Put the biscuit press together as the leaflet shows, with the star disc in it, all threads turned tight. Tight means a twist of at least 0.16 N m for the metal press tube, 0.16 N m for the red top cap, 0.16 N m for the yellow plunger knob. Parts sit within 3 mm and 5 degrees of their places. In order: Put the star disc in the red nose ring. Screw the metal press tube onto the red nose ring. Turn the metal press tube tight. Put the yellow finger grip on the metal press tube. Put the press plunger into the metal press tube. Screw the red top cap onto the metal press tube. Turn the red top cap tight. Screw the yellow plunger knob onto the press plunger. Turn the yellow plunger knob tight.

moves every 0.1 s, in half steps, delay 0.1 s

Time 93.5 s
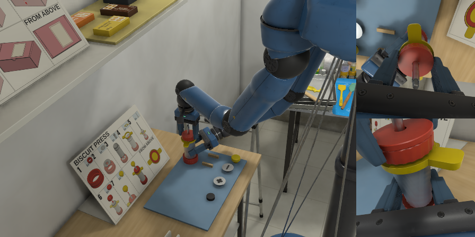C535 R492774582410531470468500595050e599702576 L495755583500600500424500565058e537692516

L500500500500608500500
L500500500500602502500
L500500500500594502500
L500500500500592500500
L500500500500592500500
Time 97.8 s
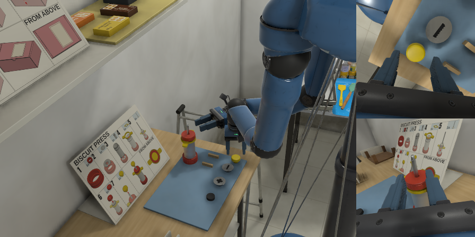C535 R505746588409507460460500592036e616705570 L544775575500600500400500510056e559702497

R445504476 L498542500
R447504478 L498538500
R461502482 L500526500
R478500489500500500464 L500514500500500500475
L502506500
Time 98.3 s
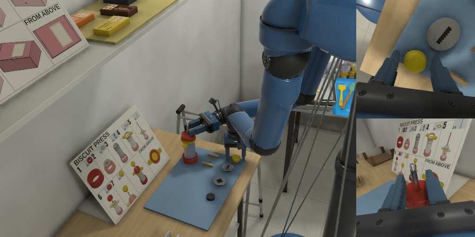C535 R492747582409507460460500592036e607704573 L544786575500600500400500510056e558701501

hold
R502500500
hold
hold
L500496500500496500492
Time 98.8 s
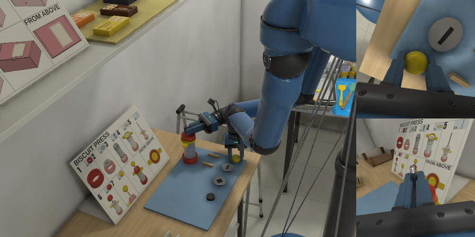C535 R492747582409507460460500592009e607704574 L544786575500600500400500510038e558701501

L500476500500482500500
L496454498500462500500
L480432487500434500500
L463420472500410500500
L445418462500398500500
